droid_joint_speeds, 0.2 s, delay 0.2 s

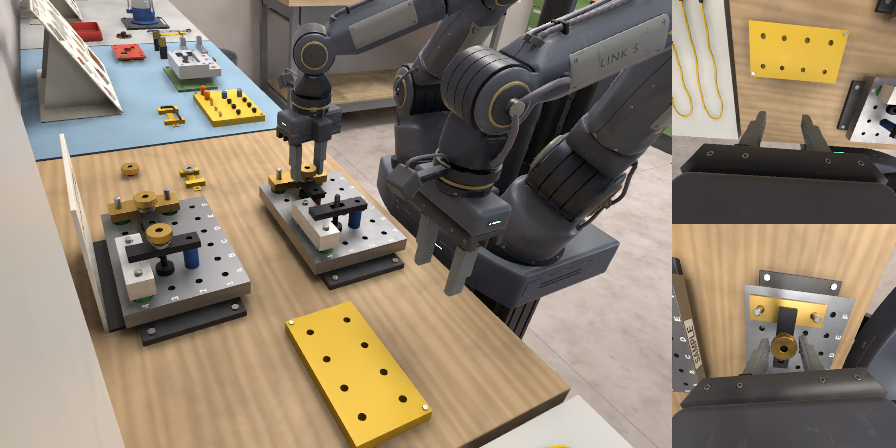R joints -78 58 -84 114 42 64 55, 380 -110 103, 0 0 -100, -98 -21 0, 42. L joints 16 7 16 106 -24 68 9, 389 280 172, 0 0 -100, 0 -100 0, 50. Torso joints 528. Base. Camera 733 600 540, -42 -70 -57, -88 46 8

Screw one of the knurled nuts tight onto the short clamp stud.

[0.14, -0.44, 0.44, 0.00, -0.54, -0.27, -1.48, 0.62, 0.00, 0.00, 0.00, 0.00, 0.00, -0.01, 0.00, 0.54, 0.002, 0.000, 0.000, 0.00]
